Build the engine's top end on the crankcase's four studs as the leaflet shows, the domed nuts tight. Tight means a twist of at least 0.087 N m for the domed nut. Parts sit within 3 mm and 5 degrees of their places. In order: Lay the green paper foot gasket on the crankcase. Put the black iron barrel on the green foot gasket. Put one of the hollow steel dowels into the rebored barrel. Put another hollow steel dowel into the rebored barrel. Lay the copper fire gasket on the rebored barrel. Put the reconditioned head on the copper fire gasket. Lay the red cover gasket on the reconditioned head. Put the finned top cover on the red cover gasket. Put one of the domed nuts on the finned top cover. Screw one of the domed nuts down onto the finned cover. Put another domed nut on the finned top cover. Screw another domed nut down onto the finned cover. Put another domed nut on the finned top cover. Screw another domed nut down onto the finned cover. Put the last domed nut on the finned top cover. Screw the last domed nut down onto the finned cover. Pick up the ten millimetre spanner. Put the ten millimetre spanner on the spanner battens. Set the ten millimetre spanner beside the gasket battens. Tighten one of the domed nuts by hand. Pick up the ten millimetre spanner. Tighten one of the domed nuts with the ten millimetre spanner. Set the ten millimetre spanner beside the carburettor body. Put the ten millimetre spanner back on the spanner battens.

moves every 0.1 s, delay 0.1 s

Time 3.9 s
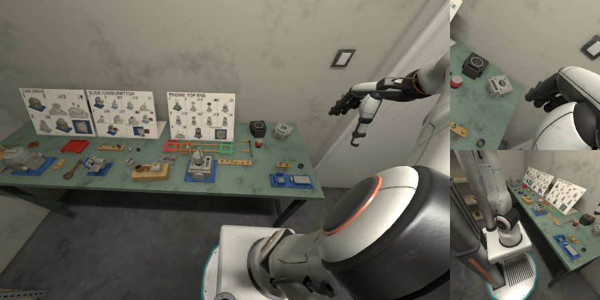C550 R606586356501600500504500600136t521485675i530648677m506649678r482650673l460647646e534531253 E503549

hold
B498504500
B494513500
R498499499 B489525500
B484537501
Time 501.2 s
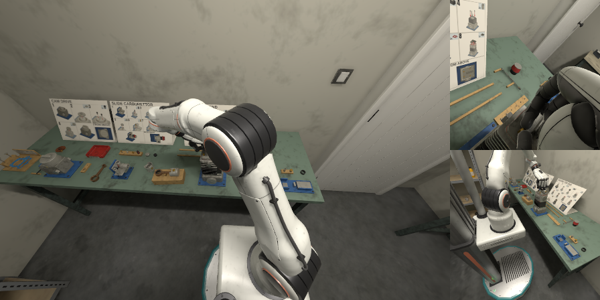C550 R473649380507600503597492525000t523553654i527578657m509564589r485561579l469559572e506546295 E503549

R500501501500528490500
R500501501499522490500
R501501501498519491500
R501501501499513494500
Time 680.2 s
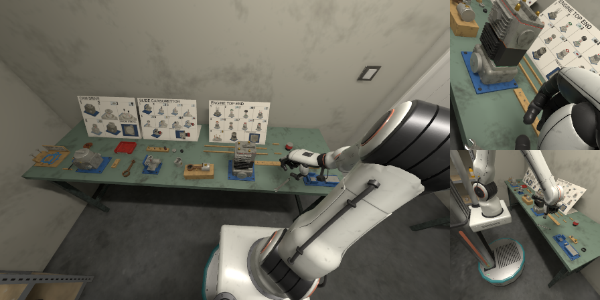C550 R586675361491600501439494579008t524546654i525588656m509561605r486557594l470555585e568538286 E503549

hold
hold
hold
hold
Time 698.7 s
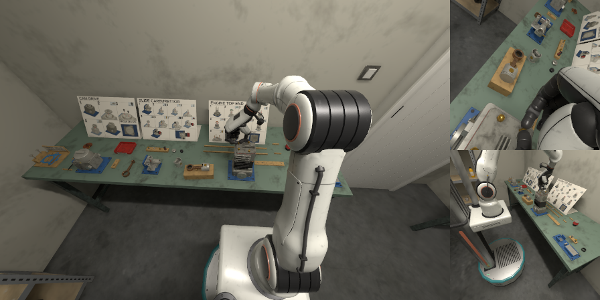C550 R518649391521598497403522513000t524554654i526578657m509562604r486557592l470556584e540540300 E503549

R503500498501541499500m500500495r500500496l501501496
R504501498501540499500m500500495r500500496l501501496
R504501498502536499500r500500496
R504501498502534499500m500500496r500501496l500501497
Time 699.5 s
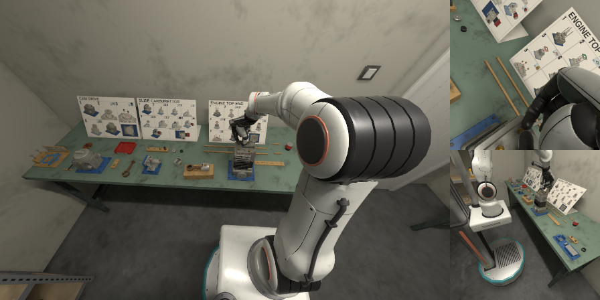C550 R519649391507598480465521591000t521555655i526577656m509562593r486558583l470558575e539534284 E503549

R502501496500527499500m500501497r500502498l500501498
R501501495500527499500
R500501495501528499500m500502498r500502499l500501499
R500502495501529498500
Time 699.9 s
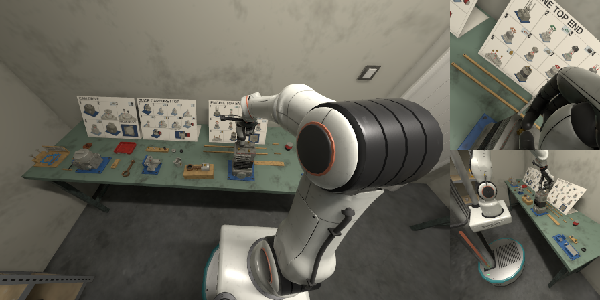C550 R519649390498598479505522598000t520555655i526577656m509563590r486560580l469559573e538533280 E503549

R500502496501525498500
R499502496500514499500
hold
hold
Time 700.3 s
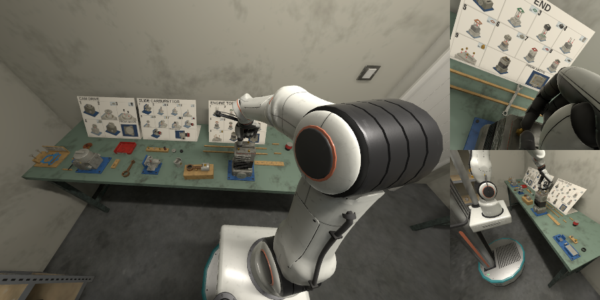C550 R519649390492598481533520592000t519555655i526576656m509564589r486561580l469560572e537533280 E503549

R498499497t505513493i502489494
R498496497t501503499i500497499
R498494497t500499500i500501500
R499492498499496500500t500498500
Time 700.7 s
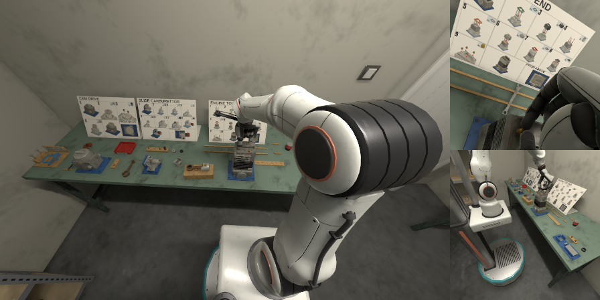C550 R519648390493598481532521592000t519556655i526578657m509564589r486561580l469560572e537533279 E503549

R499493499499486500500t500496500i500501499
R499496500500476500500t500496500i500501499
R500497500500472501500t503492500i499507500m500498507r500499502l501498505
R500497500500471501500t504494500i499507500m500497510r500497509l500498504
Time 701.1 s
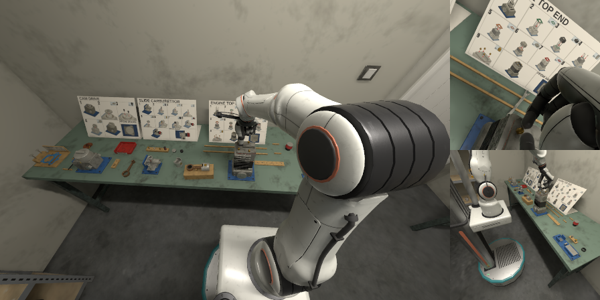C550 R519647390499598478509522597000t519552655i526580656m509564589r486561580l469559572e538533279 E503549

R500498501500472501500t504496500m500498511r500498506l501497508
R500499500500472501500m499500509r500499504l500499505
R500499500500471501500m499500503r500500503l500500504
R499498500500471502500t501500500m500500503l500500502
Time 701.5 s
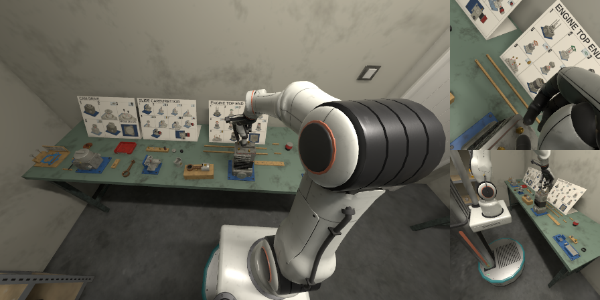C550 R519646390509597479467522592006t523546655i525587657m509561602r486558587l469556580e539533281 E503549

R499499499500471502500m500501503r500500503l500500502
R499499500500469501500m500500503r500500503l500500502
R500499499500466501500m500501502r500500503l501500502
R500499499499464501500r500500503
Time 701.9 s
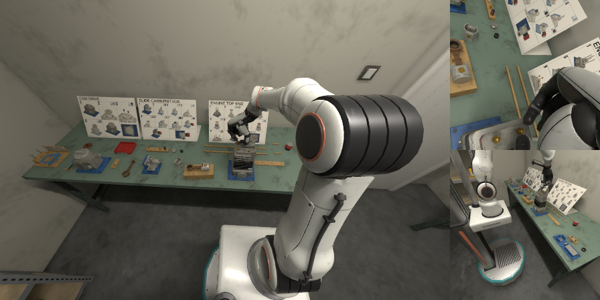C550 R518646391517598486429522567006t524546655i525587657m509561604r486558591l469557583e540534286 E503549

R499499499499462501500m500501501r500499502l501499501
R499499499499458501500r500499502l500499501
R500499498499456501500l500499501
R501498500499455503500
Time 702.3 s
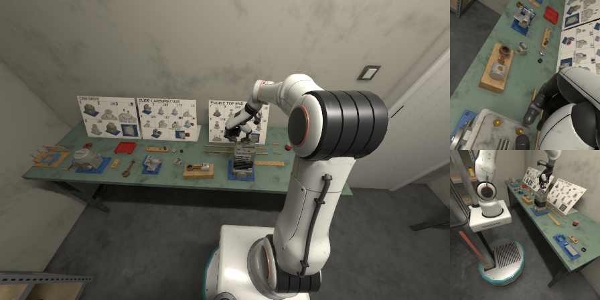C550 R518646391522598498404522515007t524546655i525587657m509562605r486557594l470556584e540538295 E503549

R501498502498461503500
R501499501498478502500
hold
hold
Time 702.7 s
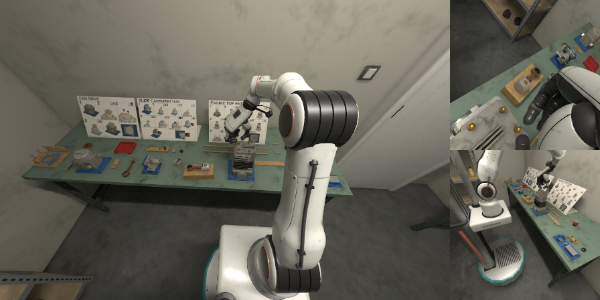C550 R518645392518598507406519471007t524546655i525587657m509562605r486557594l469555585e540543304 E503549

hold
R500496489500495499500
R498494478500490498500
R498497473500489498500
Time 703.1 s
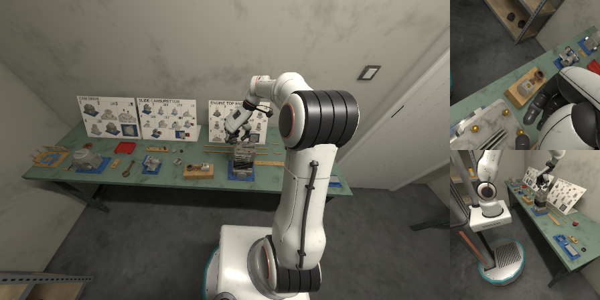C550 R518645389518598507408520466007t524546655i525587657m509562605r486557594l469555585e539542304 E503549

R499502476500490499500
R500503485500493499500
hold
hold
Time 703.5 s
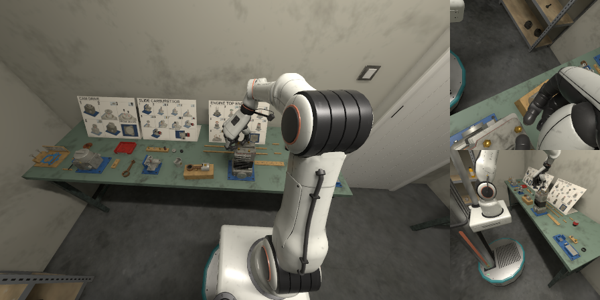C550 R517645382519598511413522455007t524546655i525587657m509562605r486557594l469555585e539539298 E503549

hold
R500504497499512500500t500502500i500498500
R499508495500521500500t500503499i500498499m500500499r500500499l501500499
R500509496500515500500t500502500i500498500m500500501r499500500l501500500
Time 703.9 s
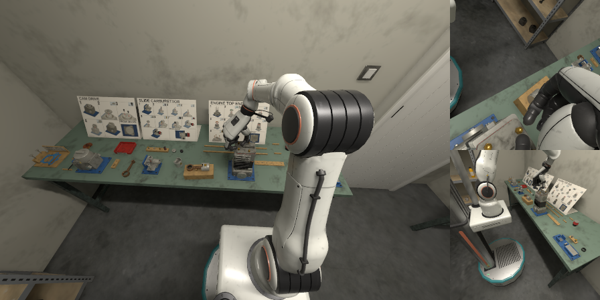C550 R517647381521598507409522465006t524547655i525586657m509562605r486557594l469555585e539539298 E503549

R501507497t500502499i500498499m500500499r500500499l500500499
R501505499501501501500t500499500i500501500m500500501r500500501l500500501
Rt500499500i500499500
Ri500500501
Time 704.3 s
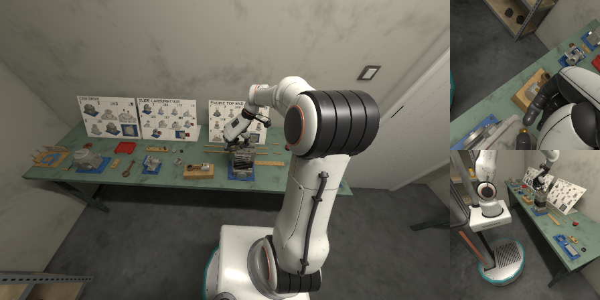C550 R517649381521598505406521474003t524549654i526585656m509562605r486557594l469555585e539539296 E503549

R501500498l501500500
hold
Rt500501500
hold
Rt500502500i499498500
Rt500505500i500495500
hold
Rt500504500i500495500m499500500
